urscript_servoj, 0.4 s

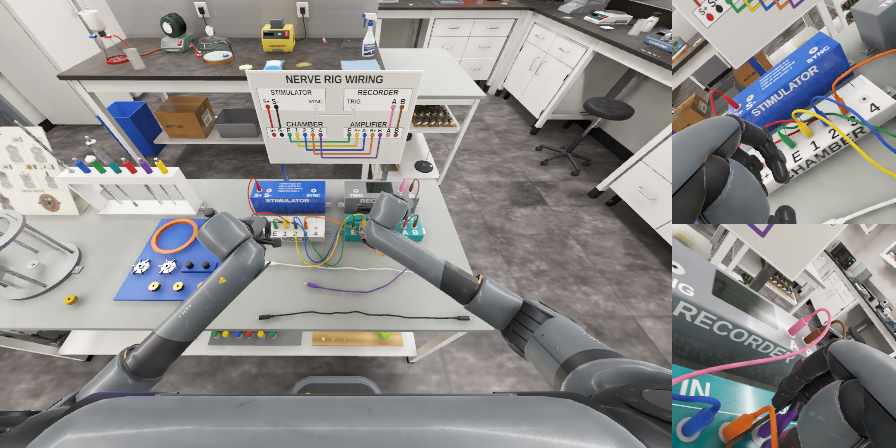R joints 26 32 -48 96 -5 -87 79, 599 -192 77, 6 -17 -98, 86 -48 14, 27, tips 17 25 124, 26 69 125, 6 68 124, -13 40 67. L joints -1 36 -28 129 5 -81 47, 479 199 114, -1 0 -100, -100 -9 1, 9, tips 17 -28 107, 26 -64 109, 6 -43 75, -13 -40 66. Torso joints 714. Base. Head 0 52. Camera 125 0 662, 62 0 -79, 0 -100 0
servoj([0.4507, 0.5605, -0.8307, 1.6820, -0.0851, -1.5245, 1.3799]) # right
rq_move(183) # right
set_thumb([0.017, 0.025, 0.124]) # right
set_index([0.026, 0.069, 0.125]) # right
set_middle([0.006, 0.068, 0.124]) # right
set_ring([-0.013, 0.040, 0.067]) # right
servoj([-0.0238, 0.6308, -0.4971, 2.2469, 0.0858, -1.4105, 0.8280]) # left
rq_move(231) # left
set_thumb([0.017, -0.028, 0.107]) # left
set_index([0.026, -0.064, 0.109]) # left
set_middle([0.006, -0.043, 0.075]) # left
set_ring([-0.013, -0.040, 0.066]) # left
set_torso([0.714])
set_base([0.000, 0.000, 0.0000])
set_head([-0.0003, 0.9067])

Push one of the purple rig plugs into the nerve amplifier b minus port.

servoj([0.4500, 0.5612, -0.8303, 1.6818, -0.0852, -1.5233, 1.3802]) # right
rq_move(189) # right
set_thumb([0.017, 0.028, 0.124]) # right
set_index([0.025, 0.067, 0.124]) # right
set_middle([0.006, 0.066, 0.124]) # right
set_ring([-0.013, -0.040, 0.067]) # left
set_base([0.000, 0.000, 0.0001])
